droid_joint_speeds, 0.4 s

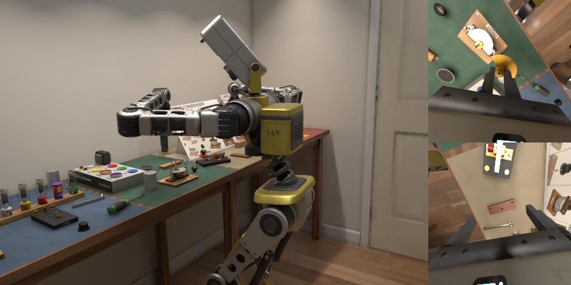R joints 86 90 -74 121 -84 100 -49, 320 -389 143, 0 0 -100, 98 -17 0, 110. L joints 93 37 -79 113 97 -101 104, 381 116 160, -1 1 -100, -45 89 1, 21. Torso joints 343. Base. Camera -539 1303 501, 49 -84 -21, -87 -50 -4

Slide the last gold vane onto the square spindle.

[-0.10, 0.22, 0.04, -0.58, -0.10, -0.02, 0.42, 0.00, -0.07, -0.50, -0.12, -0.29, -0.15, 0.12, 0.77, 0.89, 0.000, 0.000, 0.000, 0.000]
